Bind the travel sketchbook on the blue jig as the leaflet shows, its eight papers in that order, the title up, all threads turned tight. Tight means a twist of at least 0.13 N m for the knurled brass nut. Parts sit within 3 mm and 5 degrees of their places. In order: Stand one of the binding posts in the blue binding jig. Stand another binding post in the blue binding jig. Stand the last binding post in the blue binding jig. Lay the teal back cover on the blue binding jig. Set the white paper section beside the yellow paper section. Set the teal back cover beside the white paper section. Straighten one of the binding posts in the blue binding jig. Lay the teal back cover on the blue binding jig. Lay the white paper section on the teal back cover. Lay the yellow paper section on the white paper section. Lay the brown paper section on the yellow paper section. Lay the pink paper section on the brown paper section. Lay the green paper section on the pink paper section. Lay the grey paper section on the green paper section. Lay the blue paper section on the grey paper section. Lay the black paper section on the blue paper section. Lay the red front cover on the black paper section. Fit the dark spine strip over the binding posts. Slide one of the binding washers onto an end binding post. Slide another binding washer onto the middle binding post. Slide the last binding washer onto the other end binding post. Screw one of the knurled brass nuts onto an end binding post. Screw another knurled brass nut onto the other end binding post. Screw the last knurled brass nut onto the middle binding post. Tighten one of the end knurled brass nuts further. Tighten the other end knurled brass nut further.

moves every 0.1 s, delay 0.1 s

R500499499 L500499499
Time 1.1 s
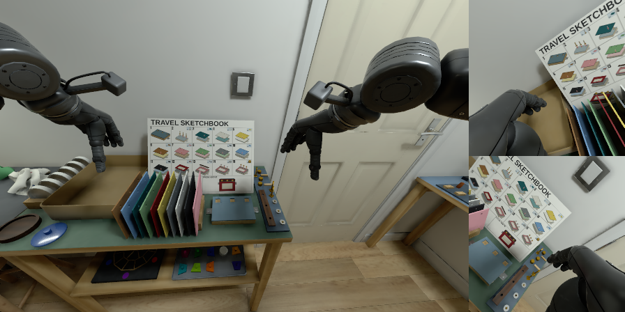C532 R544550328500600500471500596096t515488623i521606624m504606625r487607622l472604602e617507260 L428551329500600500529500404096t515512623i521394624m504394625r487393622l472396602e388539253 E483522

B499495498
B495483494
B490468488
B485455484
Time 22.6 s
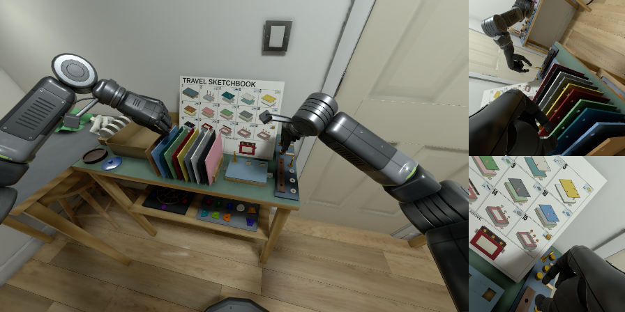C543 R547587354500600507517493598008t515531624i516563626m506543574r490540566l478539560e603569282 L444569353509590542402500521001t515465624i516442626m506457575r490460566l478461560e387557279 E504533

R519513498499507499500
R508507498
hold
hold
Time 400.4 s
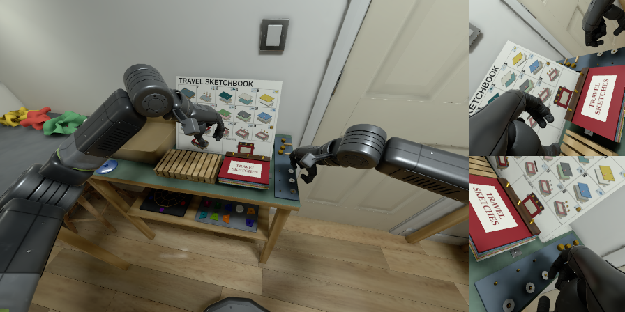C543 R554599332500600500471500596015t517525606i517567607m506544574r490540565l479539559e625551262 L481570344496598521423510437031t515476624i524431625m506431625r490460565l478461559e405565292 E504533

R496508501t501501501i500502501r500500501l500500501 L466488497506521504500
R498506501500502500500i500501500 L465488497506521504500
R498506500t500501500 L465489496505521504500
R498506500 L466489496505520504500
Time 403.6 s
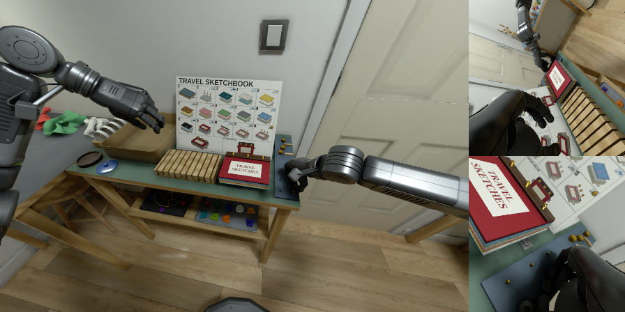C543 R552611333500600500475500597015t518526606i517568608m506544575r490540566l478539560e624556264 L442557341508590542402500519031t515476624i524431625m506431625r490460566l478461559e386561278 E504533

Ri501495500
Ri501495500
Rt500501500i501495500
Rt500502500i499500500
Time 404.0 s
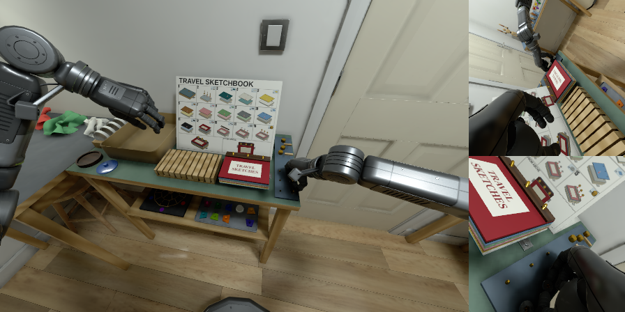C543 R552611333500600500475500597008t518531606i518562608m506544574r490540566l478539560e624556264 L442557341508590542402500519031t515476624i524431625m506431625r490460566l478461559e386561278 E504533

Rt500499500i500499499
Rt500501499i500497498m500500498r500500498l500500498
Ri501496498m500500497r500500497l501500497
R501498500t500502499m500500497
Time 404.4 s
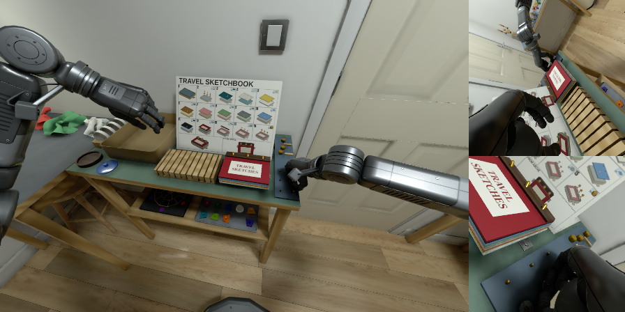C543 R552611333500600500475500597007t517530606i518561608m506544574r490540566l478539560e624556264 L442557341508590542402500519031t515476624i524431625m506431625r490460566l478461559e386561278 E504533

R500493499t500502499i500496499m500500497r500500497l501501497
R500485499i500496499m500500497r500500497
R499472500m500500497l500500498
R495462502m500500497r500501498l500501498
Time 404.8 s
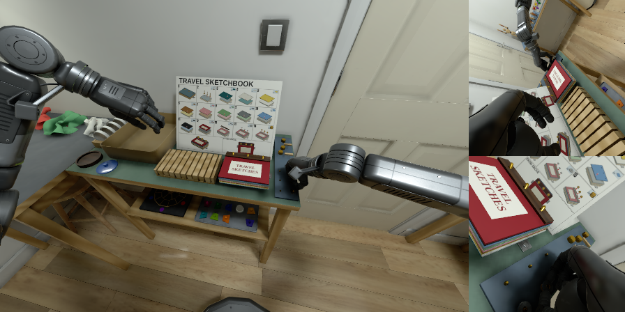C543 R552609333500600500475500597006t518532606i518560608m506544570r490540562l479540556e624555264 L442557341508590542402500519031t515476624i524431625m506431625r490460566l478461559e386561278 E504533

R482462508m500500497e487482517
R467470514e476484529
R455480520e466488537
R451487522r500501499e461493538
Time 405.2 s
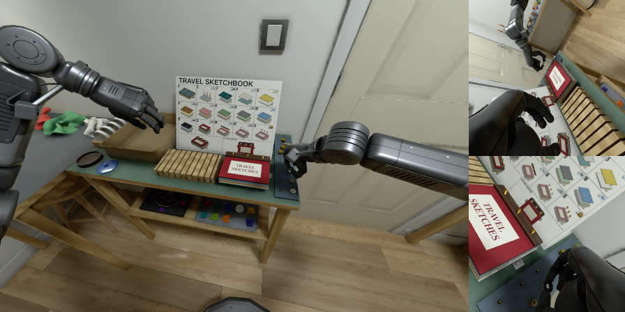C543 R546597336500600500475500597005t518532606i518560608m506544566r490541560l479541554e620549269 L442557341508590542402500519031t515476624i524431625m506431625r490460566l478461559e386561278 E504533

R450491522e458495536
R450493522e456496533
R450492522e454496530
R450494522e452496527 L500498498
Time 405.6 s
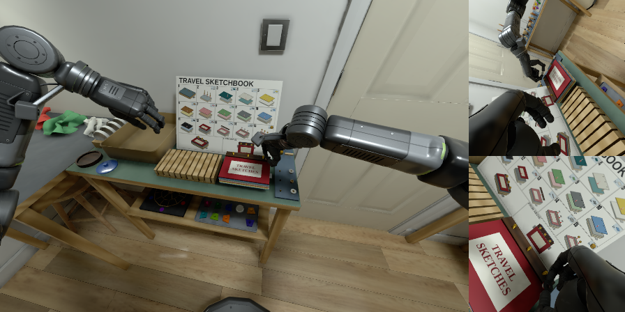C543 R528593344500600499475501597005t518532606i518560608m506544566r490542559l479541554e604547283 L442557341508590542402500519031t515476624i524431625m506431625r490460566l478461559e386561278 E504533

R452495521
R455497520
R465502516
R477508510
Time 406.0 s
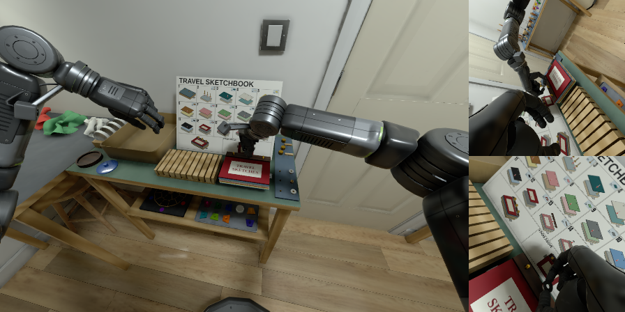C543 R509591353500600499475501597005t518532606i518560608m506544566r490542559l479541554e586546292 L442557341508590542402500519031t515476624i524431625m506431625r490460566l478461559e387561278 E504533

R490507505
R497502501
hold
hold
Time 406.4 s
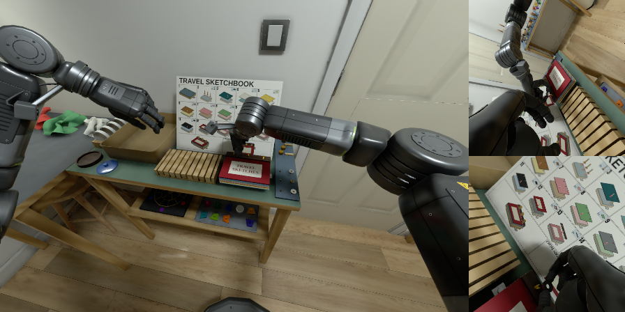C543 R503594356500600500475500597005t518532606i518560608m506544566r490542559l479541554e579547294 L442557341508590542402500519031t515476624i524431625m506431625r490460566l478461559e387561278 E504533

hold
R499502498502500500500
R497504498503500500500
R496506497503500500500
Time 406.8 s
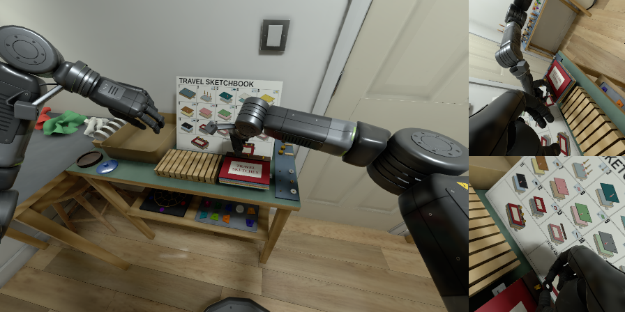C543 R502594356500600500475500597005t518532606i518560608m506544566r490542559l479541554e579548295 L442557341508590542402500519031t515476624i524431625m506431625r490460566l478461559e387561278 E504533

R496505498503500500500
R498504498
hold
R501499499
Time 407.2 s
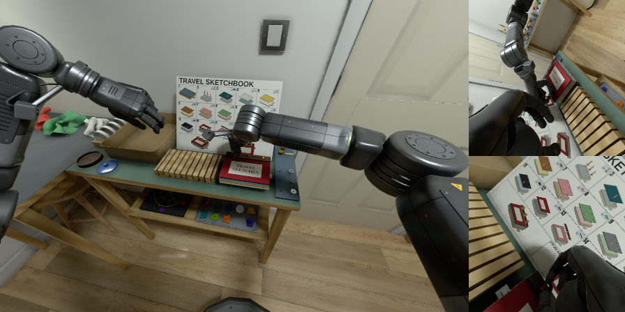C543 R501596355501600504475496597005t518532606i518560608m506544566r490542559l479541554e579549295 L442557341508590542402500519031t515476624i524431625m506431625r490460566l478461559e387561278 E504533

hold
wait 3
R502498499
hold
hold
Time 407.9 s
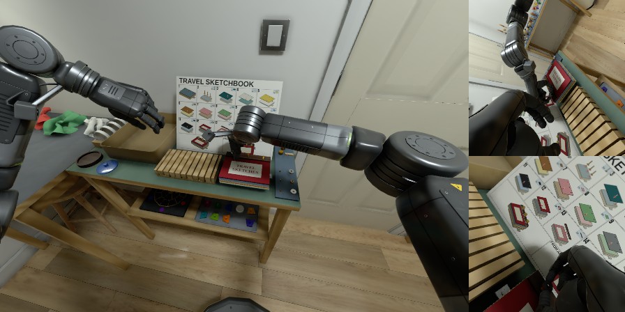C543 R501596355501600504475496597005t518532606i518560608m506544566r490542559l479541554e579549295 L442557341508590542402500519031t515476624i524431625m506431625r490460566l478461559e387561278 E504533

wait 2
R501501499
R501503499
R501505499
R501505499
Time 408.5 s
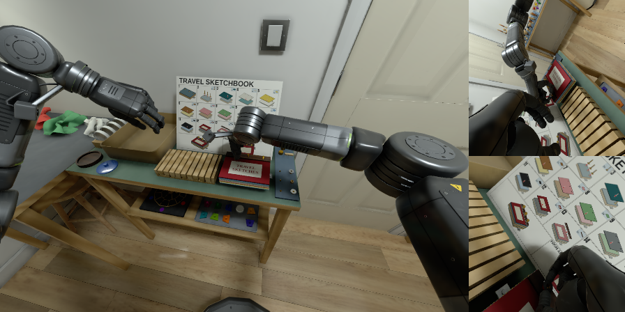C543 R501597355501600504475496597005t518532606i518560608m506544566r490542559l479541554e579549295 L442557341508590542402500519031t515476624i524431625m506431625r490460566l478461559e387561278 E504533

hold
R501499499
hold
hold
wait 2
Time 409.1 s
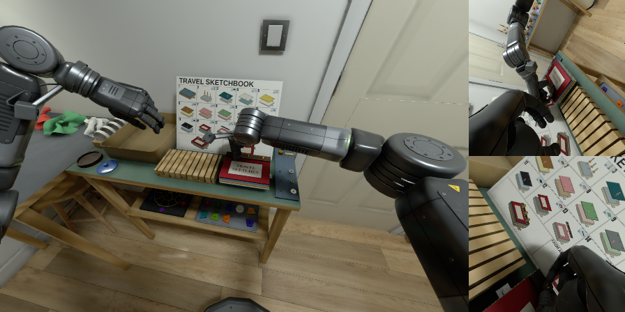C543 R501598356501600504475496597005t518532606i518560608m506544566r490542559l479541554e579550295 L442557341508590542402500519031t515476624i524431625m506431625r490460566l478461559e387561278 E504533

hold
Rt500501500
Ri500498499
Rt500499500i500501500
hold
Rt500497500i500502500
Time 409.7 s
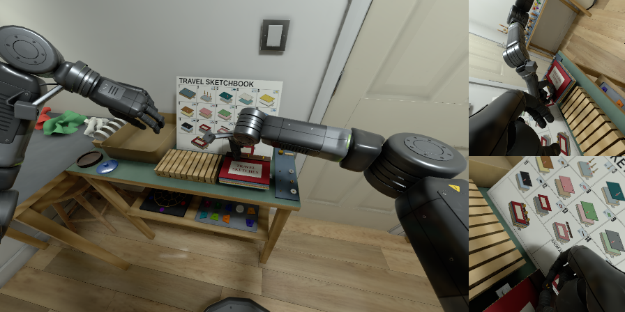C543 R501598356501600504475496597006t518532606i518561608m506544566r490542559l479541554e579550295 L442557341508590542402500519031t515476624i524431625m506431625r490460566l478461559e387561278 E504533

Rt500497500i500502500
Rt499495501i499505500
Rt499494500i499507500m500500504r500499503l500499502
Rt499494501i499507500m500500506r500498503l500499504
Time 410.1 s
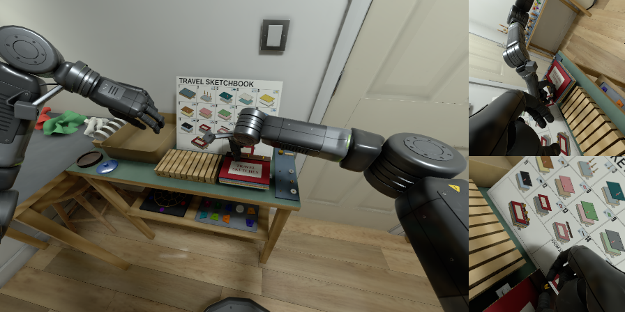C543 R501598356501600504475496597011t518528606i518564608m506544566r490542559l479541554e579550295 L442557341508590542402500519031t515476624i524431625m506431625r490460566l478461559e387561278 E504533

Ri500503500m500500506r500498504l500499504
R501498499i500499500m500500504r500499503l501499503
R501493499t500501500l500500502
R503486498t500503500i500499500r500500502
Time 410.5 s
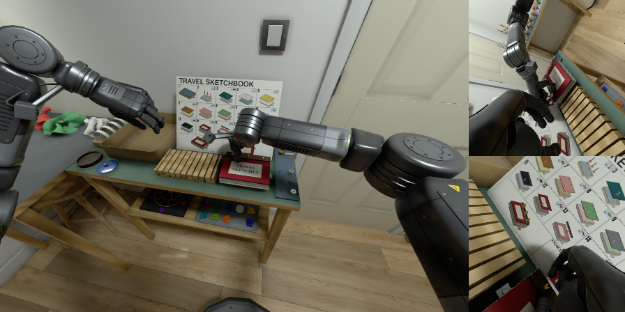C543 R501598356501600504475496597019t517523607i517569608m506544573r491540563l479539558e579550295 L442557341508590542402500519031t515476624i524431625m506431625r490460566l478461559e387561278 E504533

R517484495499501500500m500500501l500500501
R535486492499502500500
R551491489499503501500r499501501
R557495487499503501500e547498480
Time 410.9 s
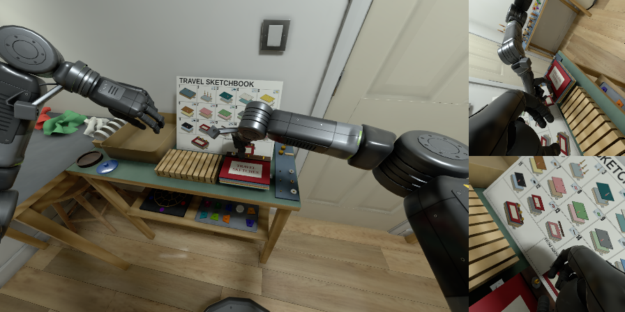C543 R507594354501600503476497597016t517525607i517568608m506543574r491540565l479539560e584548293 L442557341508590542402501519031t515476624i524431625m506431625r490460566l478461559e387561278 E504533

R558500487e546499477
R555504487498502500500
R555509487498503500500
R554514487498503500500
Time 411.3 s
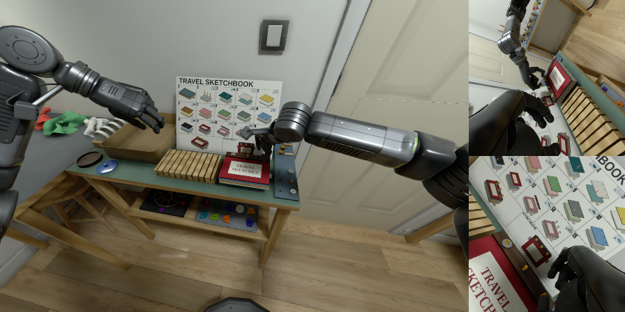C543 R527593350500600502480498598015t517526607i517568608m506543574r490540566l479539560e602548285 L442557341508590542402500519031t515476624i523431625m506431625r490460566l478461559e386561278 E504533

R553517488499502500500
R550519489499502500500e532508471
R540519491499502500500e523506477
R527518493
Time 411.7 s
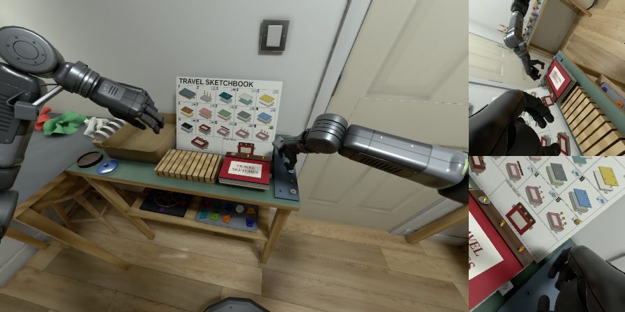C543 R547600346500600501483499599015t517526607i517568608m506543574r490540566l479539560e616552273 L442557341508590542402500519031t515476624i524431625m506431625r490460566l478461559e386561278 E504533

R513512496
R505507498
hold
hold
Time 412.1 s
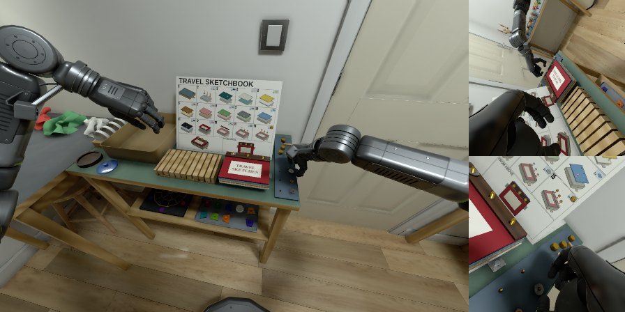C543 R554605344500600500484500599015t517526607i517568608m506543574r490540566l479539560e620554269 L442557341508590542402500519031t515476624i524431625m506431625r490460566l478461559e386561278 E504533

hold
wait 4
R499505499
R499512498
R499516498
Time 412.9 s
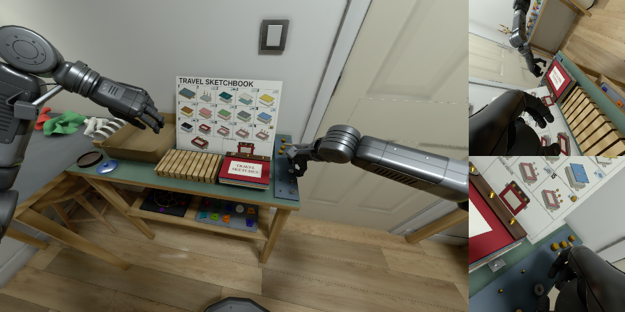C543 R554605344500600500484500599015t517526607i517568608m506543574r490540566l479539560e620554269 L442557341508590542402500519031t515476624i524431625m506431625r490460566l478461559e386561278 E504533

R500515498
hold
R500503499
hold
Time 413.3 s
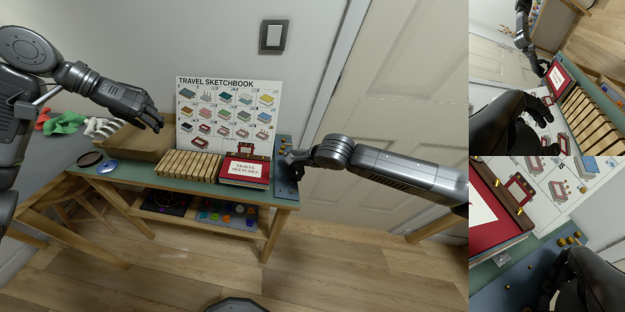C543 R554611344500600500484500599015t517526607i517568608m506543574r490540566l479539560e620557269 L442557341508590542402500519031t515476624i524431625m506431625r490460566l478461559e386561278 E504533

Rt501502500i500497500
Rt501505500i501495500
hold
Ri500495500
Ri500495500
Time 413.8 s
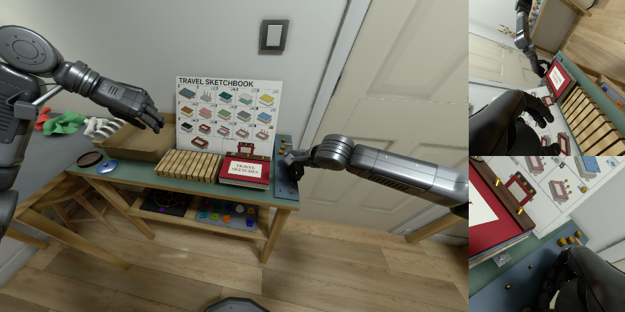C543 R554611344500600500484500599010t518529607i518564608m506543574r490540566l479539560e620557269 L442557341508590542402500519031t515476624i523431625m506431625r490460566l478461559e386561278 E504533

Rt500501499i500495500
Rt500499499i500499499
Rt500501498i500498498m500500499r500500499l500500499
Rm500500497r500500497l501500497
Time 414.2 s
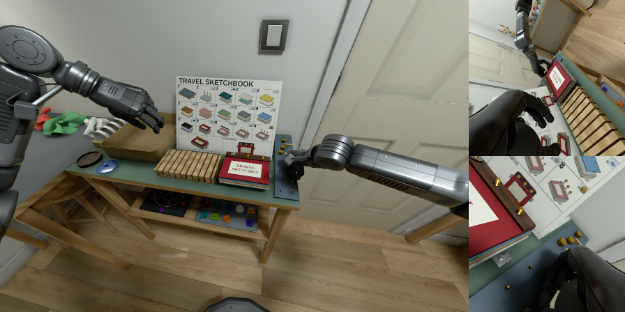C543 R554611344500600500484500599007t518530606i518561608m506543574r490540566l479539560e620557269 L442557341508590542402500519031t515476624i523431625m506431625r490460566l478461559e386561278 E504533

R501493498t500502499i500496499
R499486499m500500497r500500497
R489476502m500500497r500500497l500500498
R476470505t500502500m500500497l500500498
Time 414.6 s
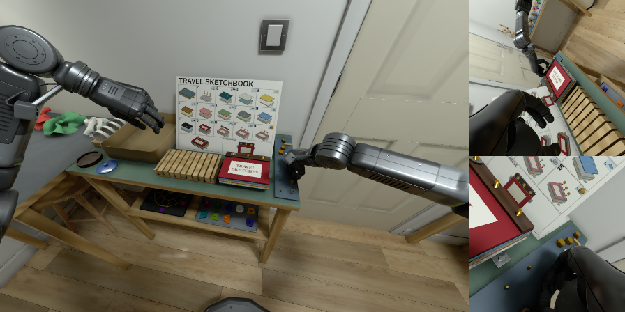C543 R554609344500600500484500599006t518531606i518560608m506543571r490540563l479539557e620556269 L442557341508590542402500519031t515476624i523431625m506431625r490460566l478461559e386561278 E504533

R463467508m500500497r500501498l500501498e475483526
R456468510i501497498r500501498
R451472511
R450477511t500501499r500501499
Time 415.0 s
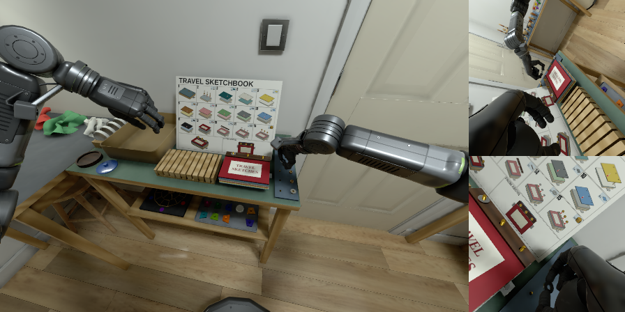C543 R542598346500600500484500599005t518532606i518560608m506544567r490541560l479540555e612550277 L442557341508590542402500519031t515476624i524431625m506431625r490460566l478461559e386561278 E504533

R449484511i500497499r500501500
R451491511e457493525
R461500508m500500501
R473505505
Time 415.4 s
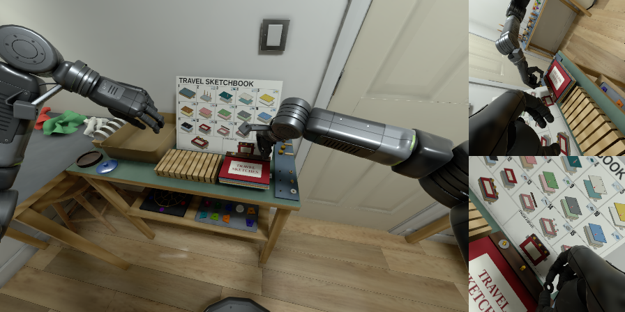C543 R523592351500600499484501599005t518532606i518560608m506544567r490541560l479540554e597547288 L442557341508590542402500519031t515476624i524431625m506431625r490460566l478461559e386561278 E504533

R488507502
hold
hold
hold
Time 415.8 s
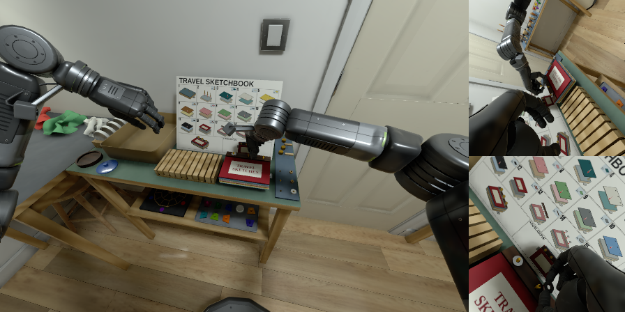C543 R516594353500600500484500599005t518532606i518560608m506543568r490542560l479540554e591548291 L442557341508590542402500519031t515476624i524431625m506431625r490460566l478461559e387561278 E504533

hold
hold
R498501499501500499500
R495504499502500499500
R494506498503500498500
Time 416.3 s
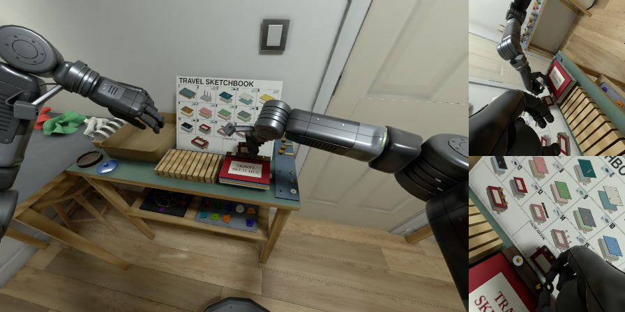C543 R516594353500600500484500599005t518532606i518560608m506543568r490542560l479540554e590548291 L442557341508590542402500519031t515476624i524431625m506431625r490460566l478461559e386561278 E504533

R495505499
hold
R500500499
hold
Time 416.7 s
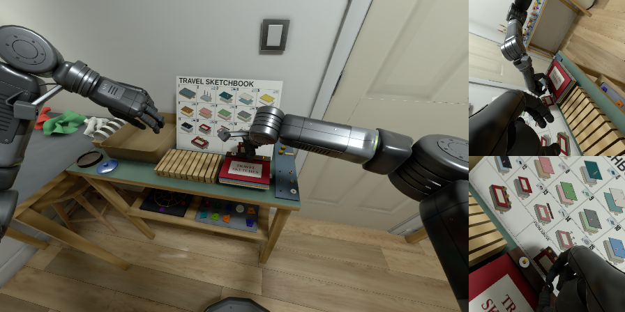C543 R514596353502600503484498599005t518532606i518560608m506543568r490542560l479540554e589549292 L442557341508590542402500519031t515476624i524431625m506431625r490460566l478461559e387561278 E504533

hold
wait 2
R501501499
R501503499501500500500
R501505499
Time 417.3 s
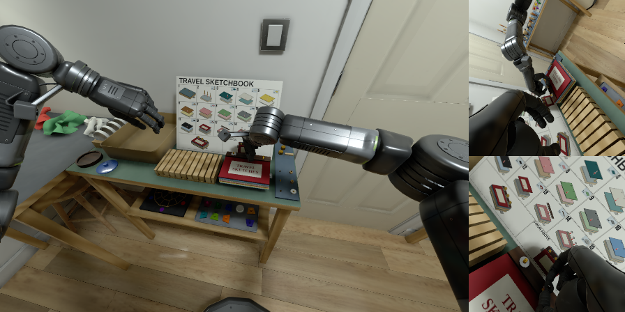C543 R514596353502600503484498599005t518532606i518560608m506543568r490542560l479540554e589549292 L442557341508590542402500519031t515476624i524431625m506431625r490460566l478461559e387561278 E504533

R501505499
hold
R501499499
hold
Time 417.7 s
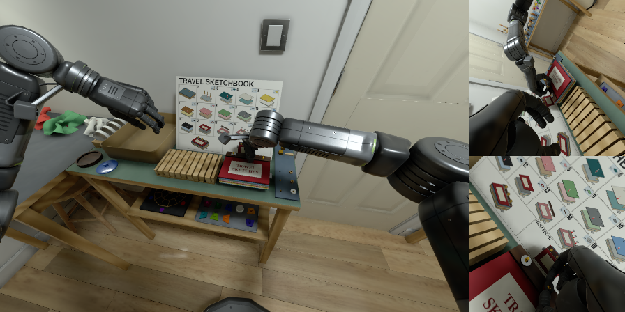C543 R514598353502600504484497599005t518532606i518560608m506543568r490542560l479540554e589550292 L442557341508590542402500519031t515476624i524431625m506431625r490460566l478461559e386561278 E504533

hold
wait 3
Ri501498499
Rt500500499i500499500
Rt500499500i500501500
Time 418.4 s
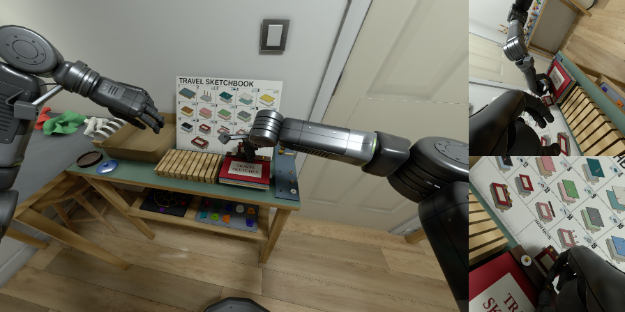C543 R514598353502600504484497599005t518532606i518560608m506543568r490542560l479540554e589550292 L442557341508590542402500519031t515476624i524431625m506431625r490460566l478461559e387561278 E504533

hold
Rt500498500i500502500
Rt500497501i500503500
Rt500494501i499507500r500500501
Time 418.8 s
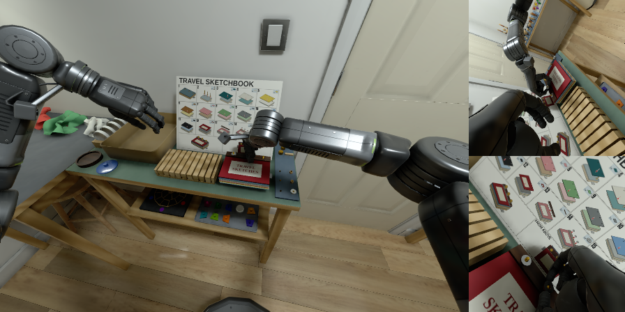C543 R514598353502600504484497599007t518530606i518562608m506544568r490542560l479540554e589550292 L442557341508590542402500519031t515476624i524431625m506431625r490460566l478461559e387561278 E504533

Rt499495501i498507500m500500503r500499503l500500502
Rt499495500i499504500m500500505r500499504l500500503
Rr500499504
R501498499t500500499m500500503r500500502
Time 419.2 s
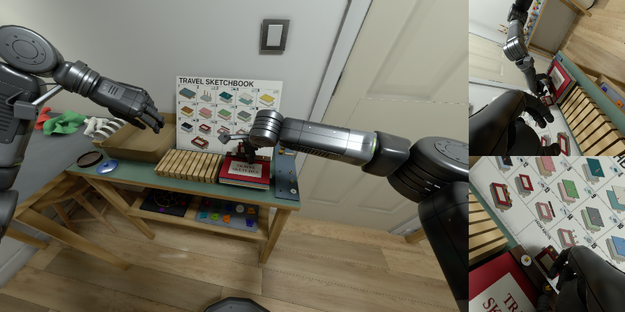C543 R514598353502600503484497599016t517525607i517569608m506543571r490541562l478540556e589550291 L442557341508590542402500519031t515476624i524431625m506431625r490460566l478461559e387561278 E504533

R501492499t500502500r500500502l500500501
R502486498500499500500m500500501l500500501
R512484490500492500500
R524487479499484500500
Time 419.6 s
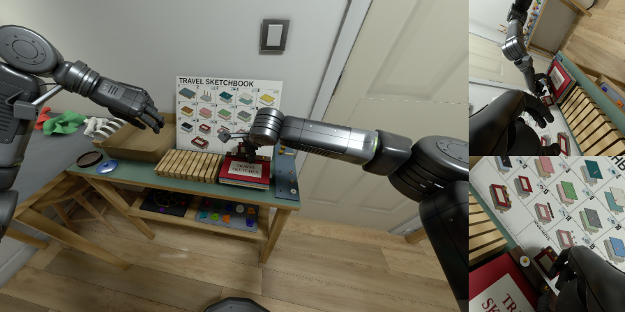C543 R514596353502600503484497599016t517525606i517569608m506543574r490540565l478540558e589549291 L442557341508590542402500519031t515476624i524431625m506431625r490460566l478461559e387561278 E504533

R535492471499478501500l501499501
R539495468499475501500
R539500467499474500500
R538504468498474500500e544504464
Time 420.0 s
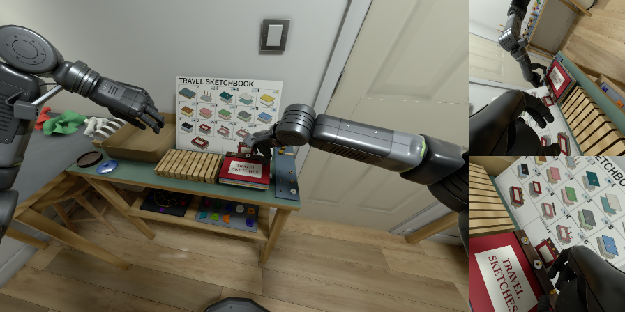C543 R524593344501600503460498592015t517526607i517569608m506543574r490540566l479539559e604549283 L442557341508590542402500519031t515476624i524431625m506431625r490460566l478461559e386561278 E504533

R538509468498474500500
R539514468498474500500
R537518468498474500500
R535520471499476500500
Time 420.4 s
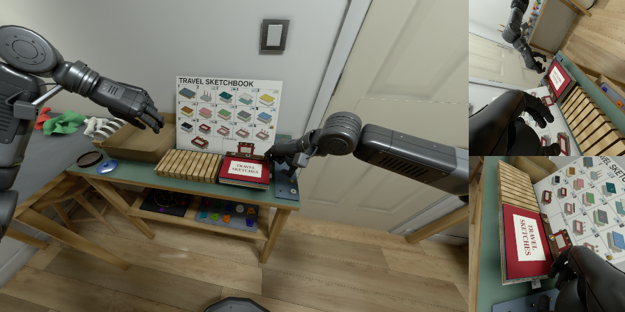C543 R539596332501600502432499573015t517526606i517569608m506543574r490540566l479539559e620552269 L442557341508590542402501519031t515476624i524431625m506431625r490460566l478461559e386561278 E504533

R527520478499481500500
R518519485499488500500
R508513492499494500500
hold
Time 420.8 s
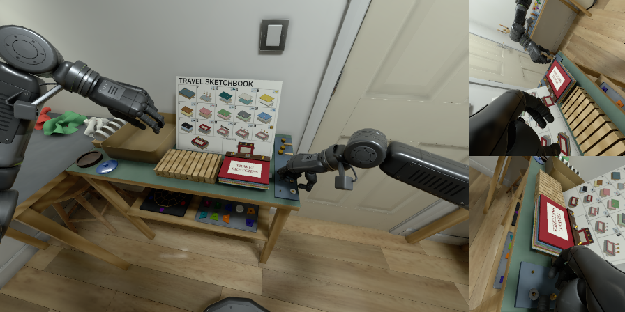C543 R549603323500600500415500553015t517526606i517569608m506543574r490540566l479539559e627556259 L442557341508590542402500519031t515476624i524431625m506431625r490460566l478461559e386561278 E504533

R500500499500499500500
hold
hold
hold
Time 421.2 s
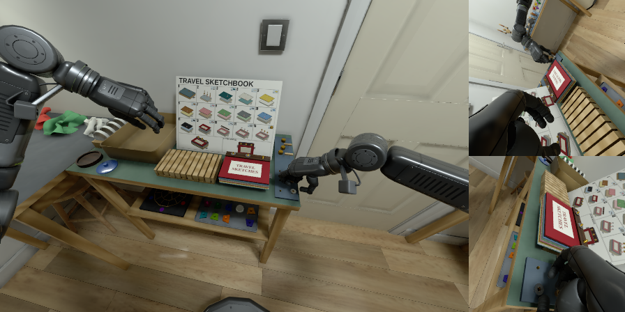C543 R550605322500600500414500551015t517526606i517569608m506543574r490540566l479539559e628557258 L442557341508590542402500519031t515476624i524431625m506431625r490460566l478461559e386561278 E504533

R500505498
R500512498
R501516497
R501515499
R501510499
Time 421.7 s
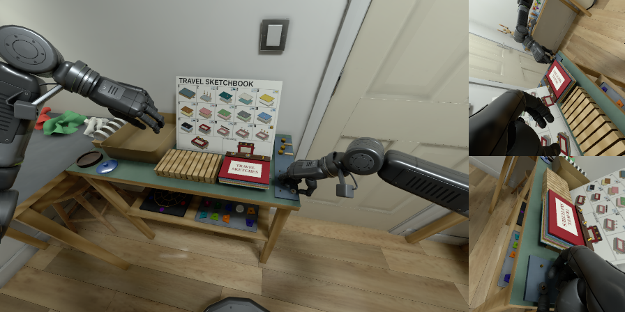C543 R550609322500600500414500551015t517526606i517569608m506543574r490540566l479539559e628558258 L442557341508590542402500519031t515476624i524431625m506431625r490460566l478461559e386561278 E504533

hold
hold
Rt500502500i500497500
Rt501505500i501495500
hold
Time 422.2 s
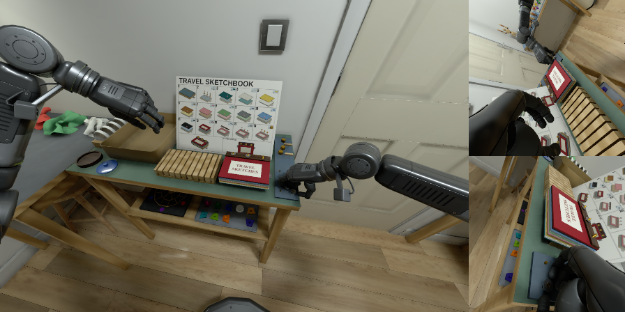C543 R550611322500600500414500551015t517526607i517568608m506543574r490540566l479539559e628559258 L442557341508590542402500519031t515476624i524431625m506431625r490460566l478461559e386561278 E504533

Ri500495500
Ri500495500
Rt500501500i501495500
Rt500502500i500500499
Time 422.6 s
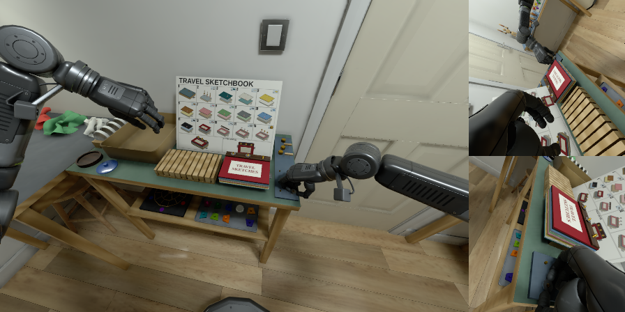C543 R550611322500600500414500551007t518531607i518562608m506543574r490540566l479539559e628559258 L442557341508590542402500519031t515476624i524431625m506431625r490460566l478461559e386561278 E504533

Rt500500499i501498499
R500498499t500501498i500497498m500500497r500500497l500500498
R500493499
R499486500t500502499i500496499m500500497r500500497l500500497
